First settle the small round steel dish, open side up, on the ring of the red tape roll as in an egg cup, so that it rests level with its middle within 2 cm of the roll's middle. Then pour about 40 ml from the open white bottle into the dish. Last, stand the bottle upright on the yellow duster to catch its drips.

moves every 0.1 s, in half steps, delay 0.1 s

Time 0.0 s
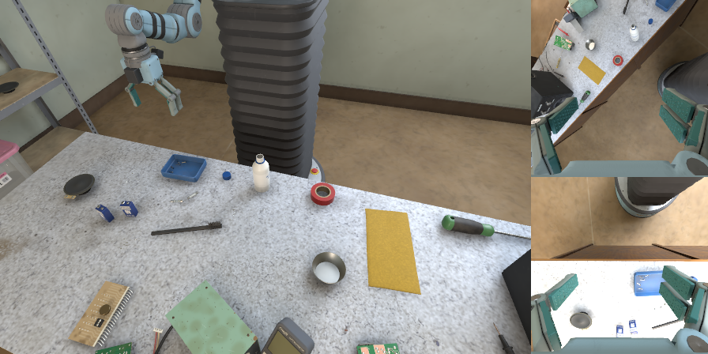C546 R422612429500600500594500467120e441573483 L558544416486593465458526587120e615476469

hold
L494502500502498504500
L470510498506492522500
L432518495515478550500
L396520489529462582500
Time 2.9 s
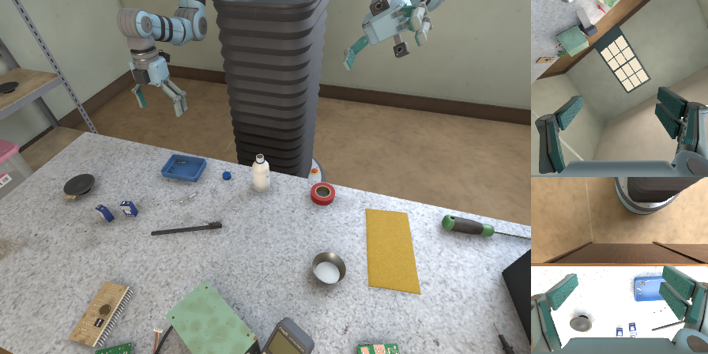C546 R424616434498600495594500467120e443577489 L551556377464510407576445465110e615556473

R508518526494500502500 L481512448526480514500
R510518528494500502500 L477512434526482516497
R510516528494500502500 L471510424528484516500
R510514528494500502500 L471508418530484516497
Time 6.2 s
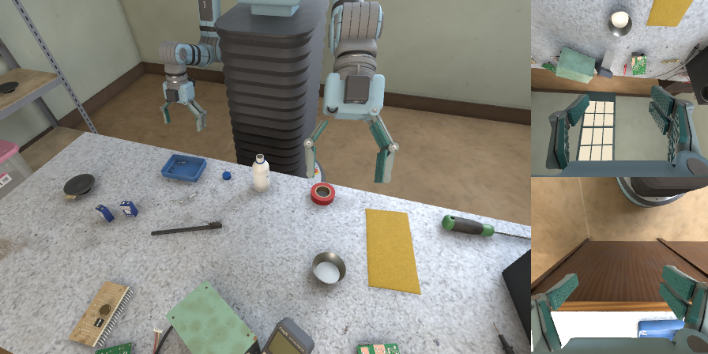C546 R430644450493598481594500467120e452606515 L531583329488567427599500484094e549567426

R500542500e500542498 L500542500e500544500
R500542500e500544498 L500542500e500544500
R500542500e500544498 L500542500e500544500
R500544500e500544498 L500542502e500544500
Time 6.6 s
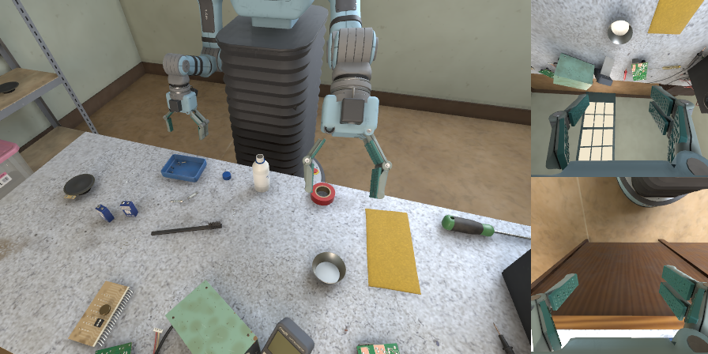C546 R430653450493598481594500467120e452615515 L531592329488567427599500484094e549576426

R500544500e500544498 L500544502e500544500
R500542500e500542500 L500542500e500542500
R500540500e500542498 L500540500e500540500
R500540502e500542500 L500540500e500542500
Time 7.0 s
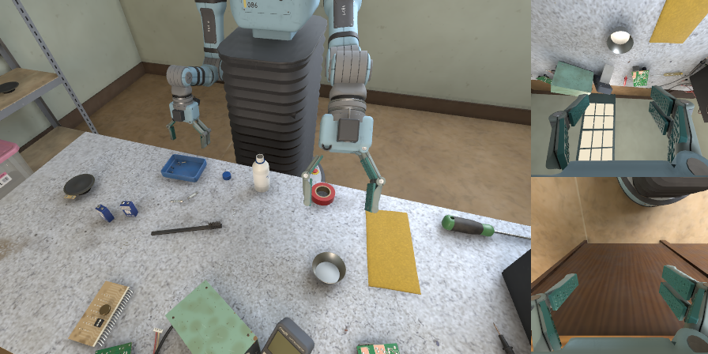C546 R430662450493598481594500467120e452624515 L531601329488567427599500484094e549585426

R500542500e500544500 L500542500e500542500
R500544500e500542500 L500544500e500544500
R500542500e500542498 L500542500e500544500
R500540500e500542498 L500540500e500542500
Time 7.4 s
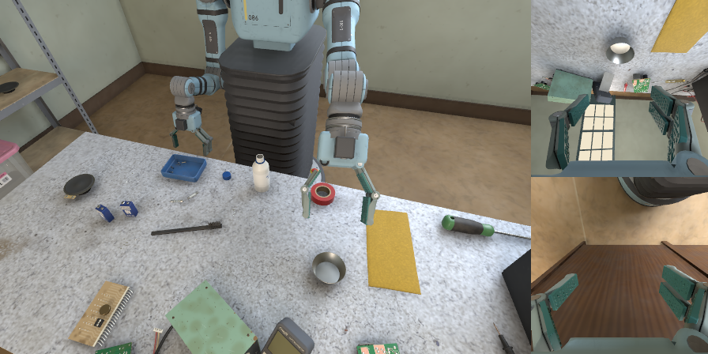C546 R430671450493598481594500467120e452633515 L531610329488567427599500484094e549594426

R500542500e500544498 L500542502e500544500
R500544500e500544500 L500544502e500544500
R500542500e500544500 L500542500e500542500
R500538500e500544498 L500536500e500540498
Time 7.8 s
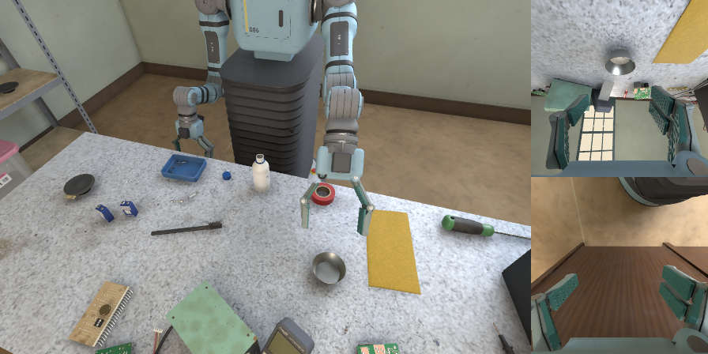C546 R430680450493598481594500467120e452642515 L531619329488567427599500484094e549603426

R500530500e498540496 L500528500e498536498
R500518500e500526496 L502518500e500524498
hold
hold
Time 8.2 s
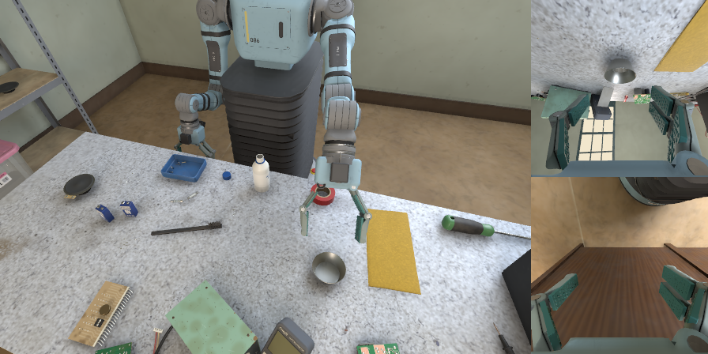C546 R429685450493598481594500467120e452650514 L531624329488567427599500484094e549610425

hold
hold
hold
L498514496
R500502502 L498528490
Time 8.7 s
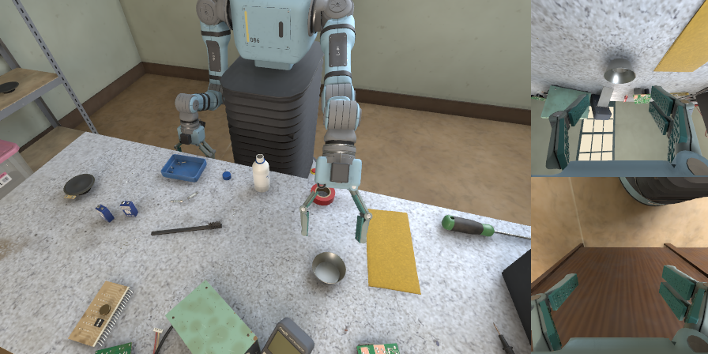C546 R430685450493598481594500467120e452650514 L531624329488567427599500484094e549610425

L496542482
L494552476
L494552474
L494542472
